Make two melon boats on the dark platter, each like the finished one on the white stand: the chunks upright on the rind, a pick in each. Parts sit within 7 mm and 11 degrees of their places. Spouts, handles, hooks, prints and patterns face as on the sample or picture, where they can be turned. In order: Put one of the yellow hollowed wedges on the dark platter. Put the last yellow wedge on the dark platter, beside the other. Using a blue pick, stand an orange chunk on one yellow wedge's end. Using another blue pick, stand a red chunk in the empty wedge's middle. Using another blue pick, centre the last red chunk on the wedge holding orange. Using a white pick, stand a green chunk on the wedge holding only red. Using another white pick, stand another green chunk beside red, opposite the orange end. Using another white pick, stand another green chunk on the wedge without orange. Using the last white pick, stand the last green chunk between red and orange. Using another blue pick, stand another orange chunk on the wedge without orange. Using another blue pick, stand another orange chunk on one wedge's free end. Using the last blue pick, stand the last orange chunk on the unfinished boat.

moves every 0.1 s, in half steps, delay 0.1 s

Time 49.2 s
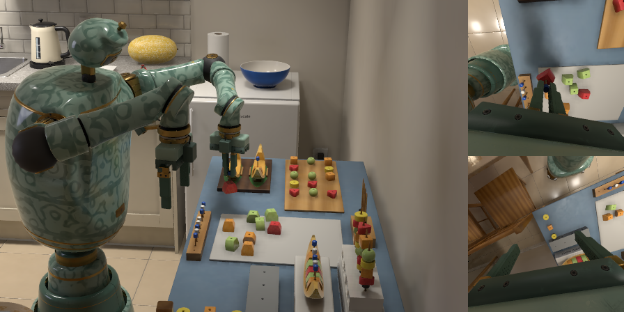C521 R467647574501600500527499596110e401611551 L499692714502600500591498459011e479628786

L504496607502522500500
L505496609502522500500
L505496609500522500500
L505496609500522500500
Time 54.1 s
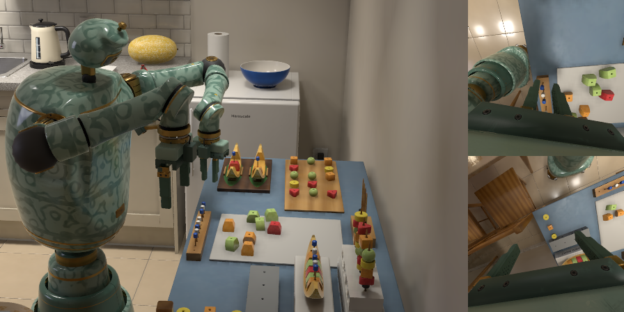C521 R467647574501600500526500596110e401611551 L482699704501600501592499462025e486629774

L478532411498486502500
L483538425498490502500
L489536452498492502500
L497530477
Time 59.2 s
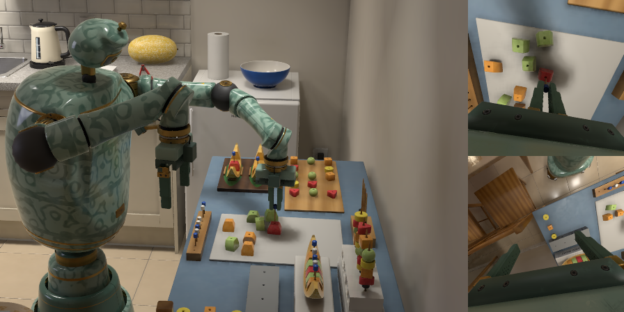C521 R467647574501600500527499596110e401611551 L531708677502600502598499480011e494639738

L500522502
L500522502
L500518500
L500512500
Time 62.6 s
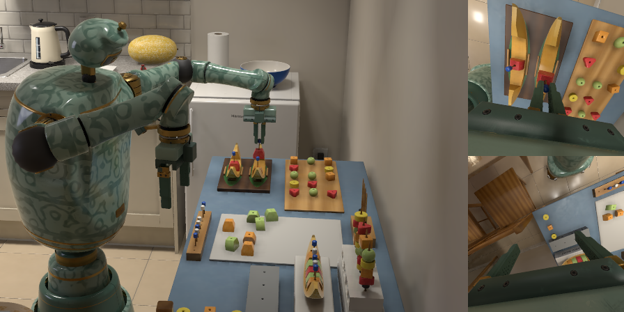C521 R467647574501600500527499596110e401611551 L524699786499600501600501490011e455636807

L498520500
hold
hold
L500498500
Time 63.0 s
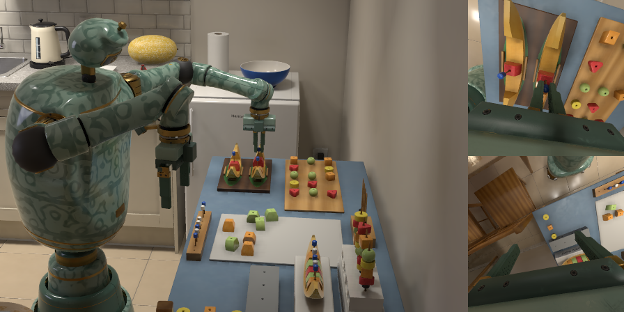C521 R467647574501600500527499596110e401611551 L524703786500600502600500490011e456636807

hold
L502504498502500500500
L502510498504498502500
L502516498
L500516500
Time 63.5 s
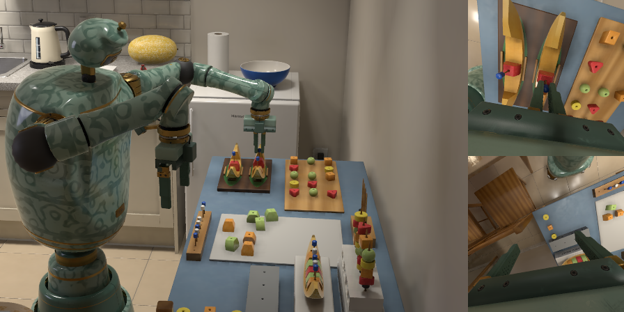C521 R467647574501600500527499596110e401611551 L524704786499600503600501491011e457636806

L500514500
L498510500500500500507
hold
L500500500
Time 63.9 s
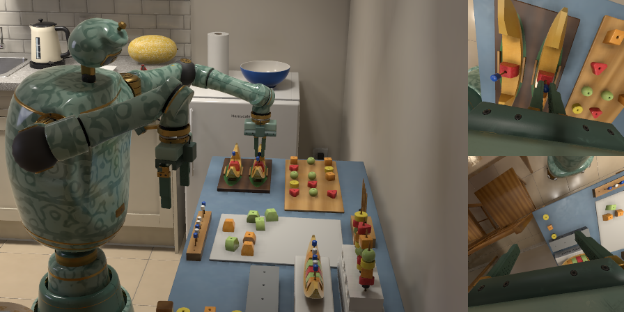C521 R467647574501600500526499596110e401611551 L524708786499600503600502491013e458637806

hold
hold
hold
L498482500
L498464498
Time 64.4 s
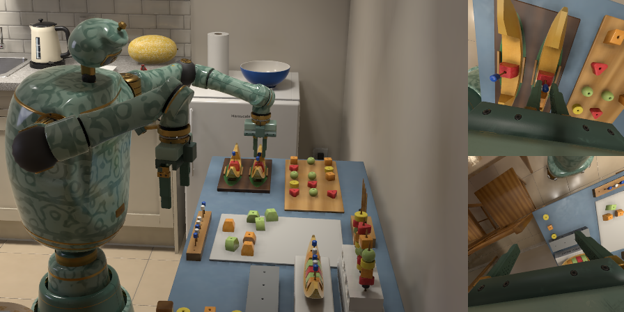C521 R467647574501600500527499596110e401611551 L524706786499600503600502491018e457637806

L492454485
L484452466500500500508
L473460436
L466470411
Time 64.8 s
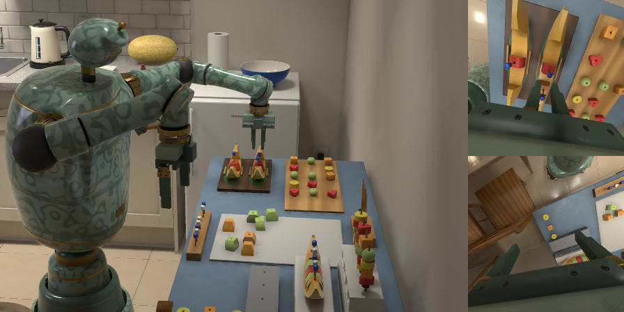C521 R467647574501600500527499596110e401611551 L522698780499600503600501491026e456635807

L460480399
L458488396498500502500e522488486
L458494396e528486481
L458496394
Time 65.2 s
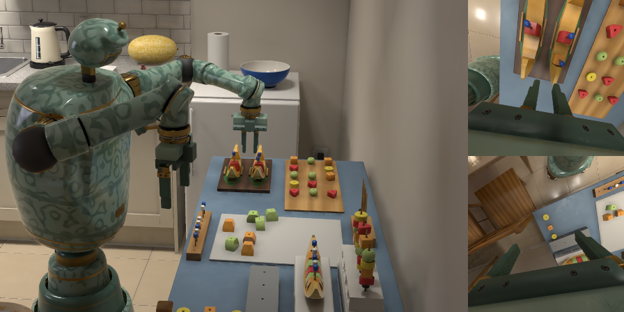C521 R467647574501600500526499596110e401612551 L513694755500600503600501491026e461633804

L458498394
L458500394
L458502396
L458502394
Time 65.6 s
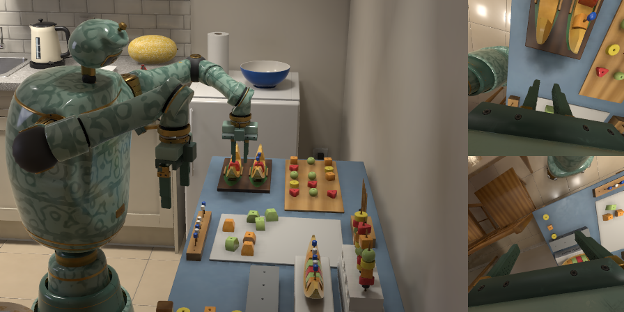C521 R467647574501600500526499596110e401612551 L505694735500600503600501491026e468631798

L458504396
L458504396
L458506396496500502500e550484421
L460508397e547488411
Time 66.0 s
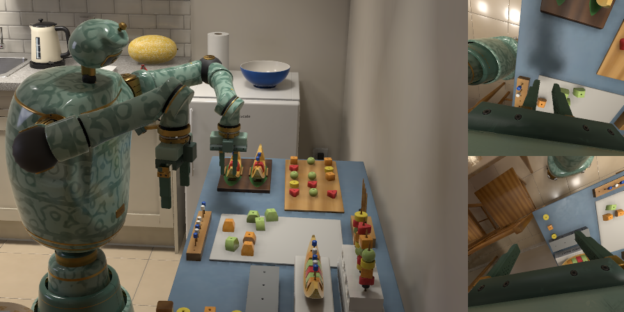C521 R467647574501600500527500596110e401612551 L497695712500600503600501491026e481629783

L460508395
L460508397498500500500
L460510397
L460514397
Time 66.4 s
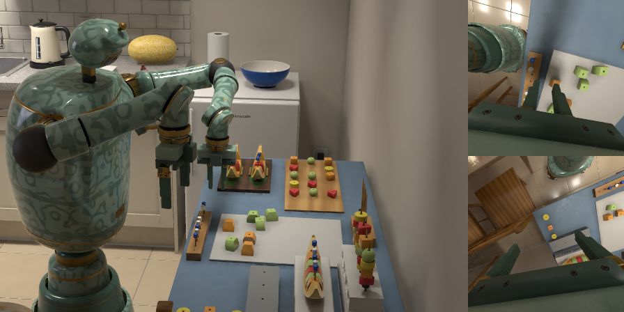C521 R467647574501600500526500596110e401611551 L487697686500600502600500491026e492626756

L462516397
L462520397
L463528405
L467534418
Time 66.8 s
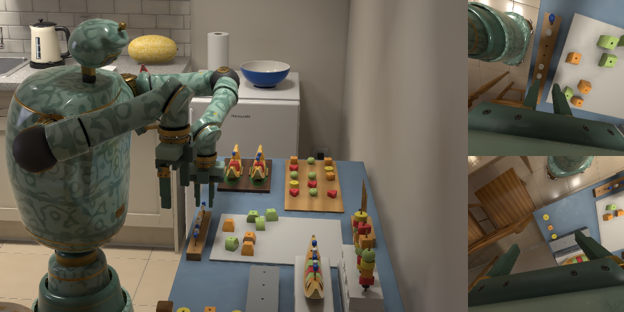C521 R467647574501600500526500596110e401611551 L479702664500600502600500491026e493628732

L480536443496500500500
L491532471
L497518490
hold
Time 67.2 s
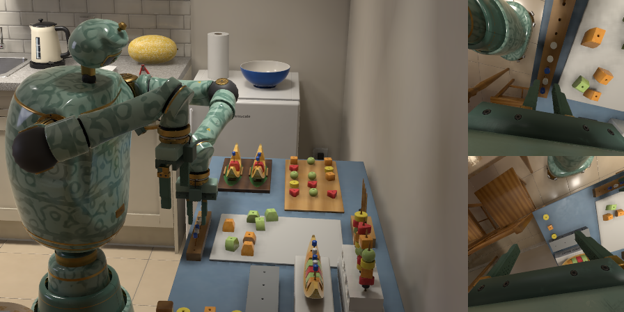C521 R467647574501600500526499596110e401612551 L476708656500600500600500491026e492633724

hold
L500500500
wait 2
L500508502
L500518502
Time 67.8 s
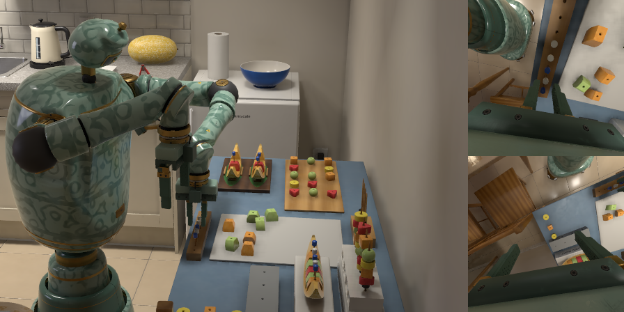C521 R467647574501600500527499596110e401612551 L476708656500600500600500491026e492633724

L500524502500502500500
L500526500
L498522500
L500514500
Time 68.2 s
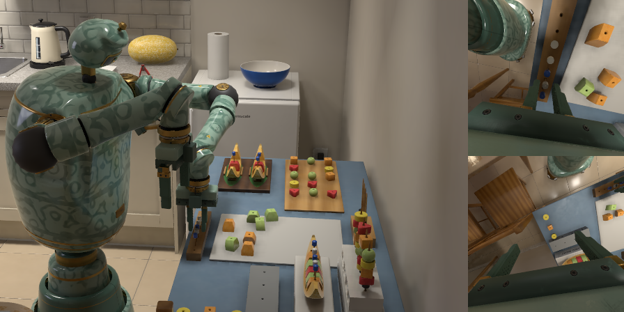C521 R467647574501600500527499596110e401612551 L476714656500600500600500490026e492638723

L500506500
hold
hold
L498500502500500500484
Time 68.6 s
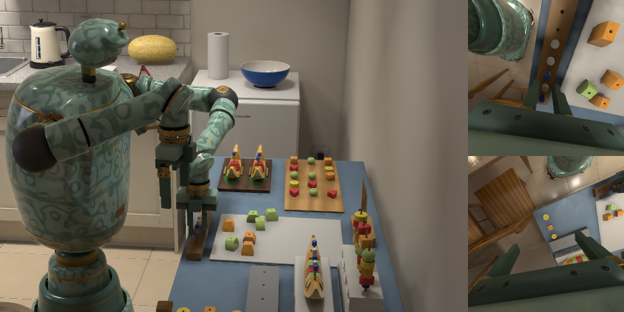C521 R467647574501600500526499596110e401612551 L476716656500600500600500490026e492638723

hold
hold
L500500500500500500497
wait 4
L500486500
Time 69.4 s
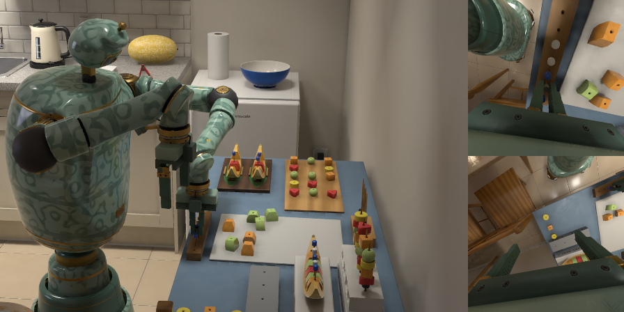C521 R467647574501600500526499596110e401612551 L476716656500600500600500490011e492639723

L500470502
L502454502500498498500
L506444503500494498500
L520438500498486496500
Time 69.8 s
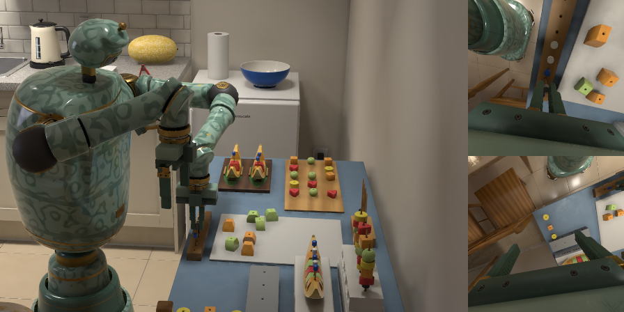C521 R467647574501600500526499596110e401612551 L476708656501600500600499492011e492632724

L538442498498476496500
L557460499499468494500
L569482498497464492500
L569504496495464493500
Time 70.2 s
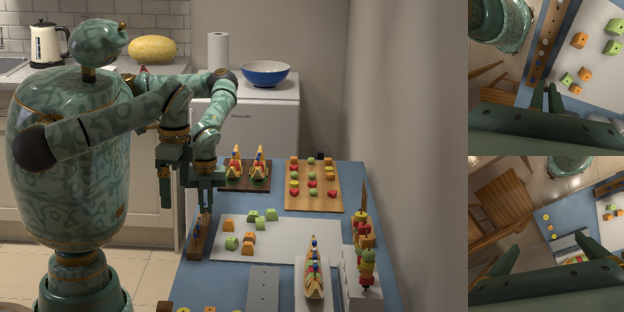C521 R467647574501600500526499596110e401612551 L486698656505600499599495511011e492625727

L561520493495466493500
L541528495497474494500
L518526498498484496500
L506514499498492498500
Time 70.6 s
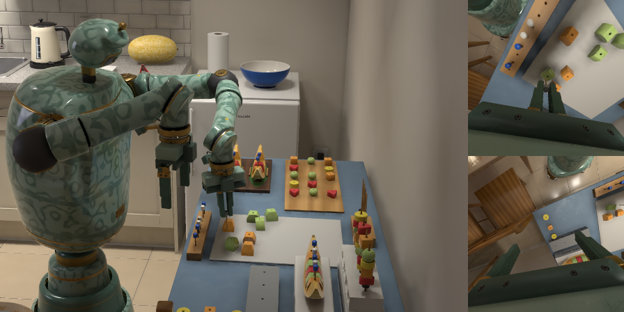C521 R467647574501600500526499596110e401612551 L497701655509600498594492532011e492627726

hold
L498500502
hold
L500500500
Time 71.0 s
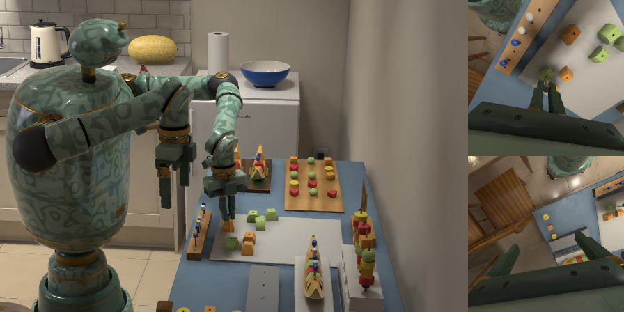C521 R467647574501600500526499596110e401612551 L498703655510599497593491535011e493628726

L500506498500500498500
L502514496500500496500
L502520496500500496500
L502522498
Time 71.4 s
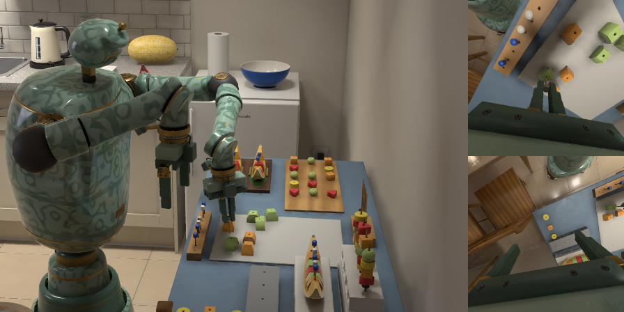C521 R467647574501600500527499596110e401612551 L498706654512599498593490535011e492630725

L502522498
L502522498
L502522500
L502518500
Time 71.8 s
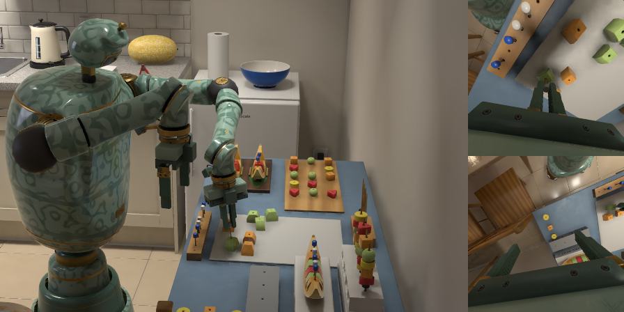C521 R467647574501600500526499596110e401612551 L499710654512599498593489535011e493633724

L500512500
hold
hold
hold
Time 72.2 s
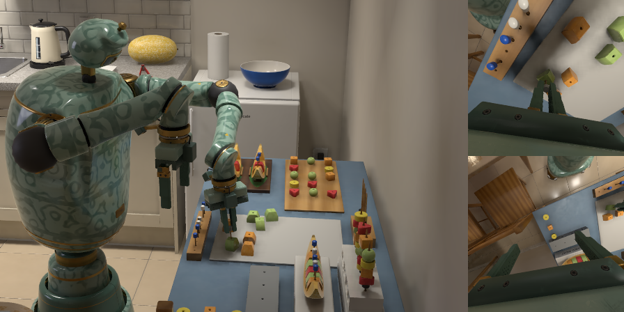C521 R467647574501600500526499596110e401612551 L499712654513599498593489535011e492634724

L500486504
L501470512
L500456536502504500500
L500450564502508500500
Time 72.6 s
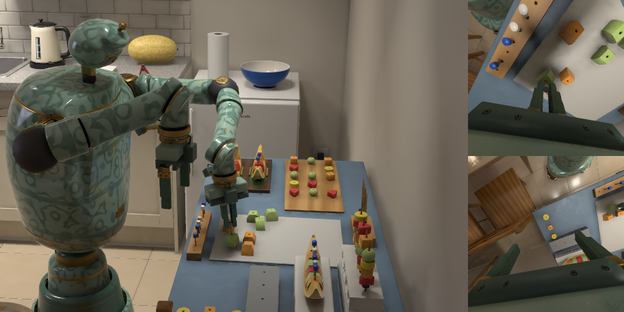C521 R467647573501600500526499596110e401612551 L499707658513599498593489534011e493630728

L502452587502510500500
L502458601502514500500
L502464607504520502500
L502468607504524502500
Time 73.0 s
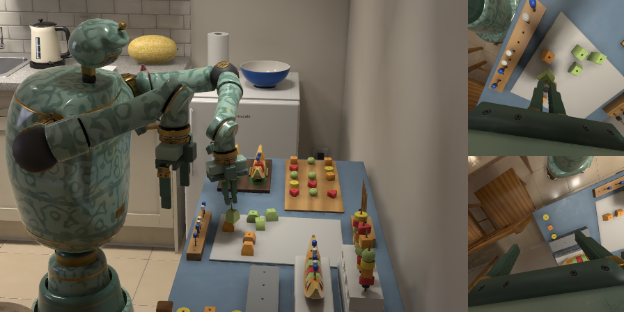C521 R467647574501600500526499596110e401612551 L500698675512599498596489526011e493625743

L503472609504528502500
L503476609506532503500
L501478611506534503500
L501478609506534503500
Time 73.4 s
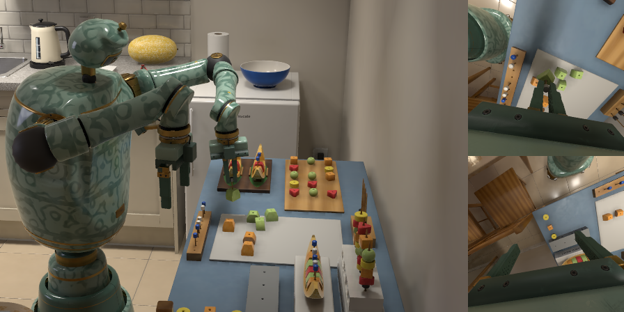C521 R467647574501600500526499596110e401612551 L500692702510600498600490501011e485624774

L503480609506534503500
L503480611504534502500
L503480611504534502500
L503482611506536501500
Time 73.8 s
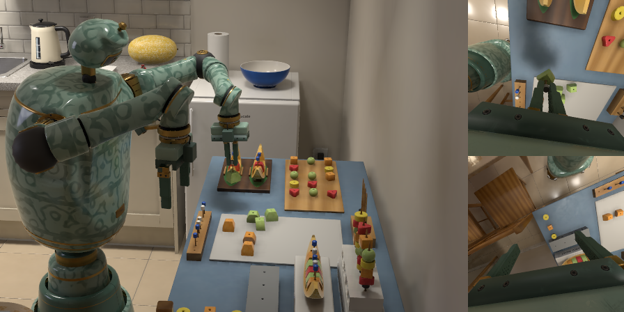C521 R467647574501600500526499596110e401612551 L501688723507600499597492478011e475626790

L503484609506536501500
L503484609504534502500
L503484611504534502500
L503486613504534502500
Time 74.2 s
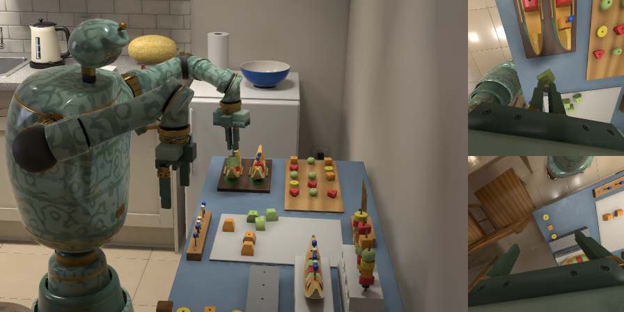C521 R467647574501600500527499596110e401612551 L502685747506600499588495453011e459631805

L503488611504532502500
L505490611504530502500
L505494613504528502500
L505500611504524502500
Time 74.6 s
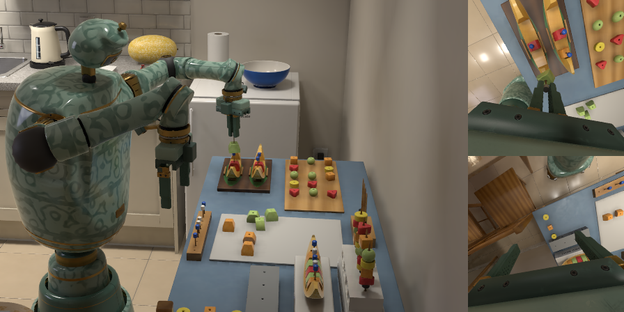C521 R467647574501600500527499596110e401612551 L502682774503600500573498432011e440636814

L504508605502518500500
L503516593502514500500
L503522563502510500500
L500524532502506500500
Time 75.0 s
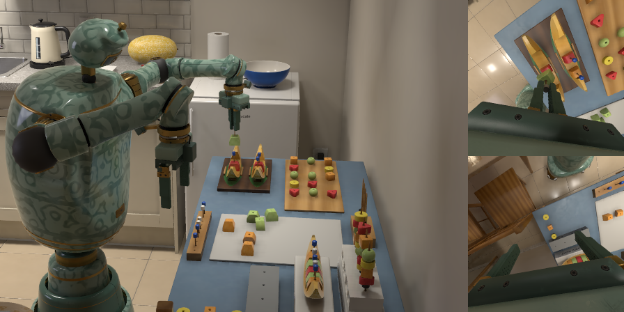C521 R467647574501600500526499596110e401612551 L503685792502600500566499425011e434638816

Re500498500 L500516514e496510502
hold
hold
L498500500
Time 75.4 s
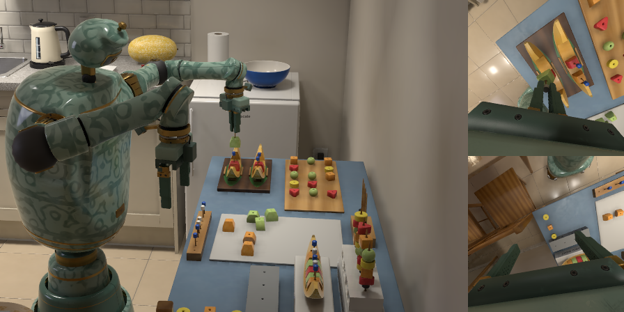C521 R467647574501600500527499596110e401611551 L503688795502600501564499424011e433639816

hold
hold
L498512500502500502500
L498526500502500504500
L500538500
